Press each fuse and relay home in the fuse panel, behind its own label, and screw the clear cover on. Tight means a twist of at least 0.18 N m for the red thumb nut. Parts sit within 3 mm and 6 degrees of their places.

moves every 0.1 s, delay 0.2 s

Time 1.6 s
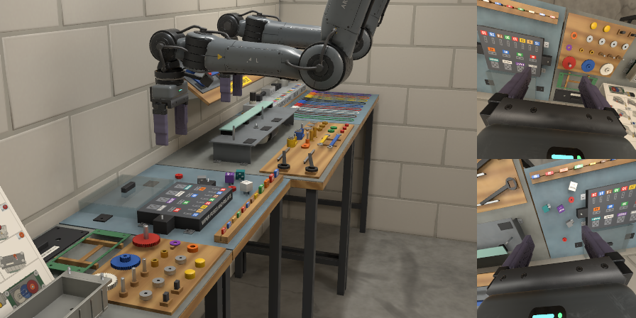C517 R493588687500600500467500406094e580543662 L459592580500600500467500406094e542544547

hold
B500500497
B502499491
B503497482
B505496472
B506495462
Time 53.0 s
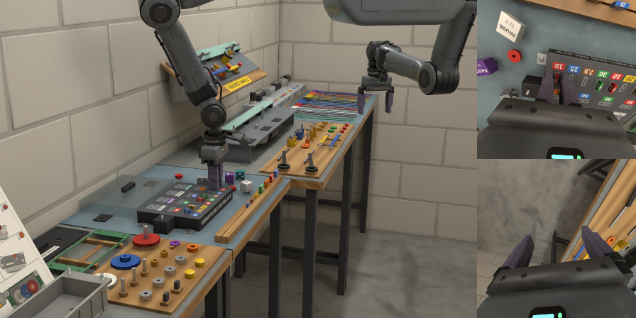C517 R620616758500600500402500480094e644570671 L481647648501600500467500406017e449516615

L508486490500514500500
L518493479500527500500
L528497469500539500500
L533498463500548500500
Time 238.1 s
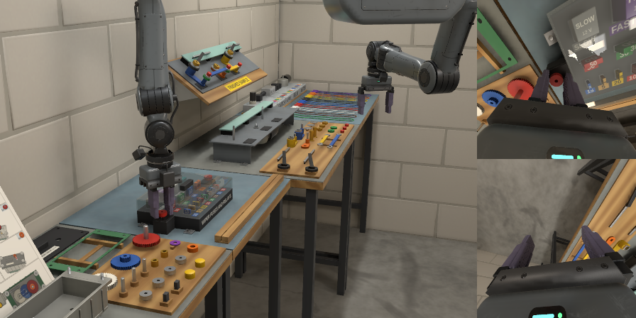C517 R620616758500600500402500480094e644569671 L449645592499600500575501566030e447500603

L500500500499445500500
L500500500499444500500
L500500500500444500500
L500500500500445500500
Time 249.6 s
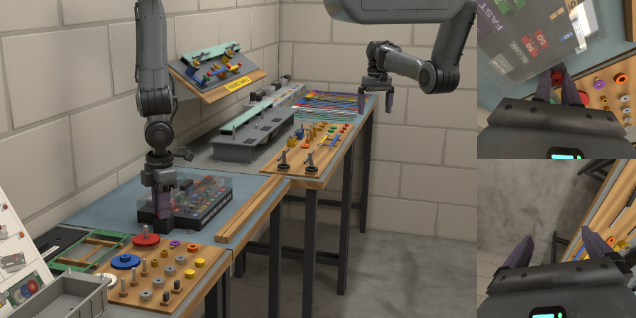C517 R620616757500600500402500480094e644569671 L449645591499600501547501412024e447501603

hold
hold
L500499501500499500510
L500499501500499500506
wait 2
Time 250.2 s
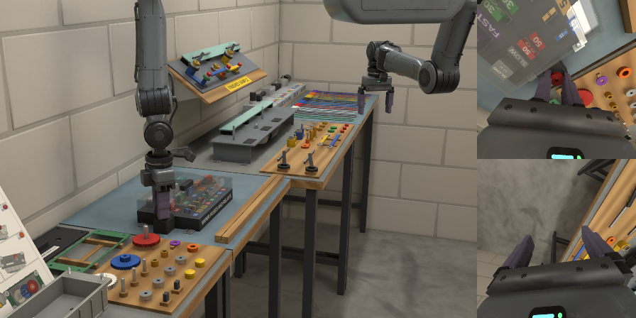C517 R620616757500600500402500480094e644569671 L449645591500600501543501410024e447501603

L500500500500496500500
L500500500500476500500
L500501500500455500500
L500501499500447500500
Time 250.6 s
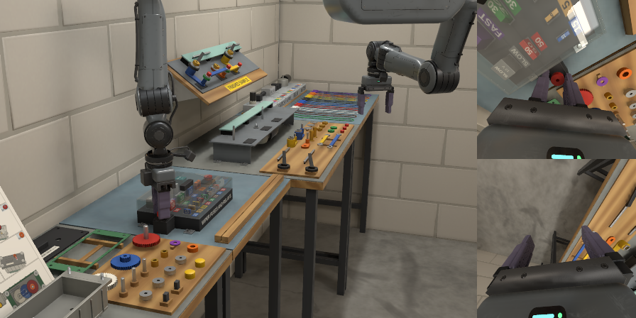C517 R620616758500600500402500480094e644569671 L448645592500600501545501411030e447501603

L500500500500446500500
L500500500500445500500
L500500499500444500500
L500500499500445500500
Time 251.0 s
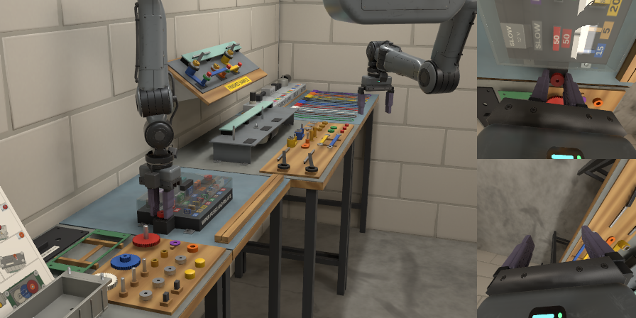C517 R620616758500600500402500480094e644569671 L448645592499600501594501465030e447501603

L500500500499445500500
L500500500499445500500
L500500500500445500500
L500500500500445500500
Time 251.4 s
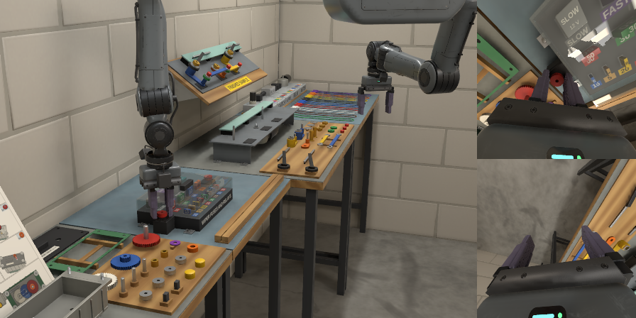C517 R620616758500600500402500480094e644569671 L448645592499600500588501547030e447501603

L500500500500445501500
L500500500500445501500
L501500500500445500500
L500499499500445499500
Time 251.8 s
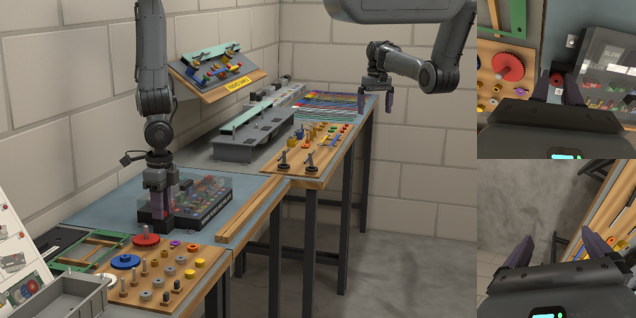C517 R620616758500600500402500480094e644569671 L448645592499600499523501597030e448501603

L500500500500445500500
L500500500499445500500
L501500500500445500500
L500500501500445500500
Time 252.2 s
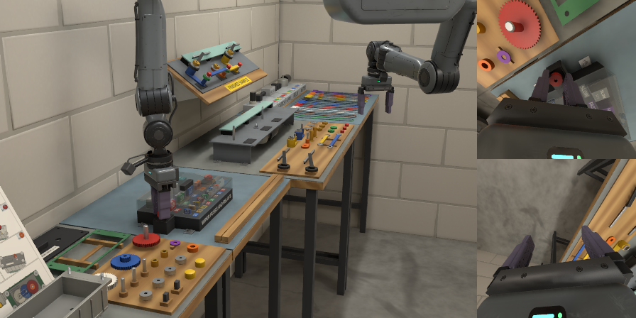C517 R620616758500600500402500480094e644569671 L448645591500600499442501582030e448501603

L500500500500445500500
L500500500500445500500
L500500500500445500500
L500500500500445500500
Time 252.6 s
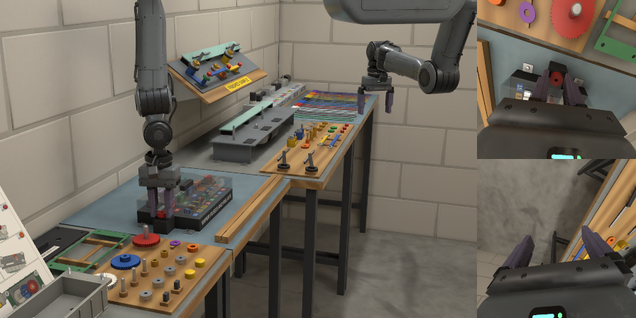C517 R620616758500600500402500480094e644569671 L449645592501600500401501511030e448501602

L500500501500445500500
L500500501500445500500
L500500500500448500470
L500500500500468500500
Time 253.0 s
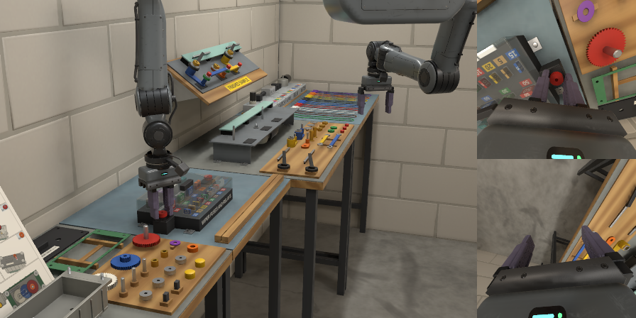C517 R620616758500600500402500480094e644569671 L449645592501600501426501433030e448501602

L500500500500489500500
hold
hold
hold
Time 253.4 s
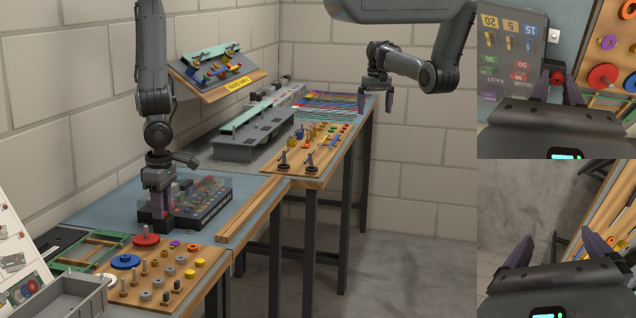C517 R620616758500600500402500480094e644569671 L449645592500600501467501406030e448501602

L501500501500504499500
L501500501500524499500
L501500501501545500500
L501500500501553500500
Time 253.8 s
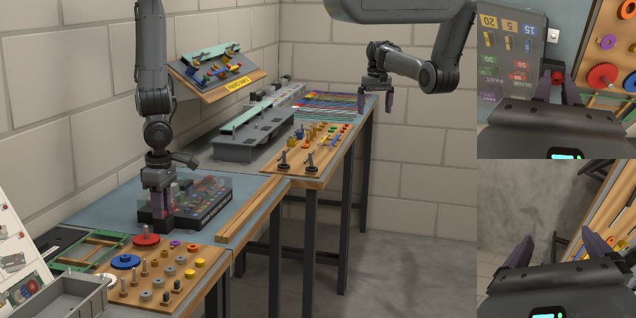C517 R620616758500600500402500480094e644569671 L448645592501600501465501406025e448501602

L501500500500554499500
L500500500500555499500
L500500500500556499500
L500500500500555499500
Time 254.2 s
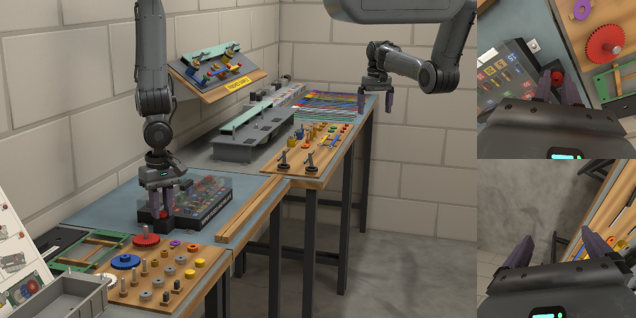C517 R620616758500600500402500480094e644569671 L449645592501600500410501455025e448501602

L500500499500555499500
L499500499500555499500
L499500499500555500500
L499500500500556500500
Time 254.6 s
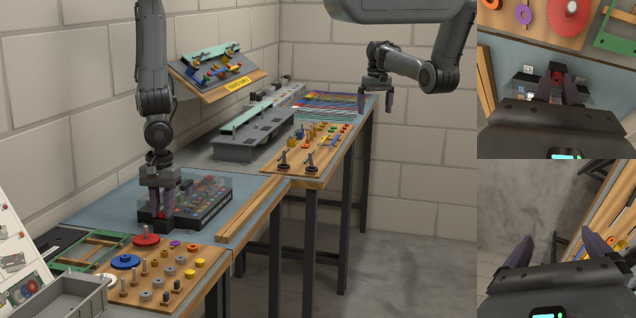C517 R620616758500600500402500480094e644569671 L449645592501600499407501538025e448501602

L498499500500555500500
L498499500500555500500
L498499500500555500500
L498499500500555500500
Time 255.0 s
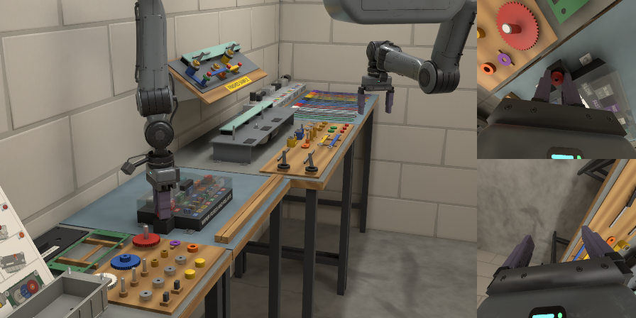C517 R620616758500600500402500480094e644569671 L449645591500600499467501594025e448500602

L498499501500555500500
L498499501501555500500
L498499501501556500500e499500504
L498499502501556500500
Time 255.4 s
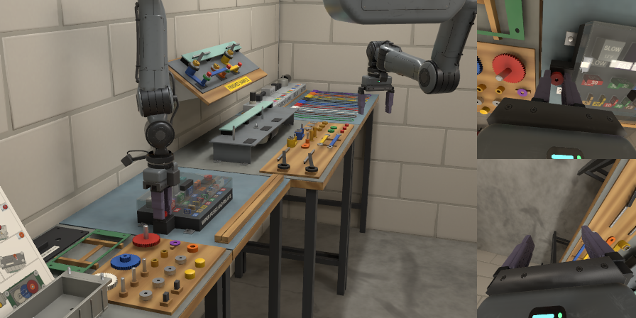C517 R620616758500600500402500480094e644569671 L449646591500600499548501587025e448501602

L498499502501561500500
L498499502501557500500
L499499502501555500500
L499499502501556500500
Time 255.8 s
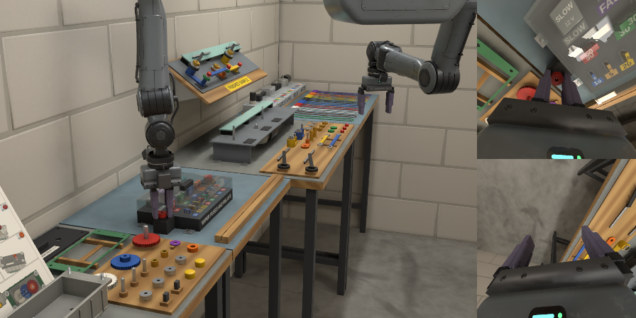C517 R620616757500600500402500480094e644569671 L449646591499600499598501521025e447501603

L499499502501556500500
L500499502501555500500
L500499502500551499500
L500499502500532499500
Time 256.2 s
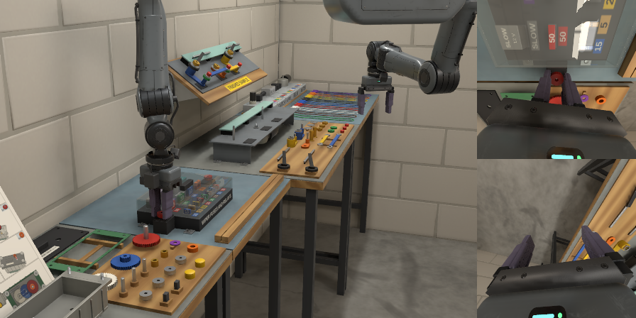C517 R620616757500600500402500480094e644569671 L449646591499600501581501441025e447501603

hold
hold
L500499502501500500500
hold
